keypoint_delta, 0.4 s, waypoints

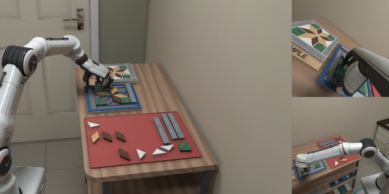R -192 872 1537, 0 100 0, 98 0 22, 23, tips 25 36 155, 24 97 157, 9 64 89, -14 61 79, -31 59 72. Base. Camera 891, 3 50 86, 100 -6 0

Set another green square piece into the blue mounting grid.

R500500500495501499504501501t500498500i500502500m500500500r500500499l501500501
